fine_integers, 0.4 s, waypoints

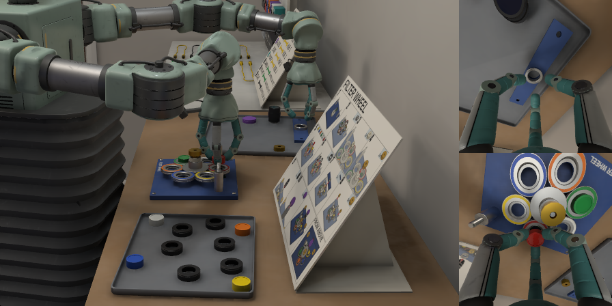R 465 20 60, 0 0 -100, -10 99 0, 25, tips 0 -21 146, 18 10 146, -17 10 146. L 622 423 58, 0 0 -100, 40 92 0, 37, tips 0 27 147, 23 -13 146, -22 -13 146. Base. Camera 753 -1381 573, -17 93 -33, 98 19 1
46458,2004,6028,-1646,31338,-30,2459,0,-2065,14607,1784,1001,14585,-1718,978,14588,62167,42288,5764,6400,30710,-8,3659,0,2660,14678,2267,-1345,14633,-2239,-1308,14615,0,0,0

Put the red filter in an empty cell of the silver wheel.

46496,2052,4663,-1651,31335,-34,996,0,-1175,14220,782,207,14084,-716,286,14088,62180,42297,5748,6403,30715,9,3684,0,2677,14685,2225,-1350,14643,-2205,-1324,14607,19,-4,0
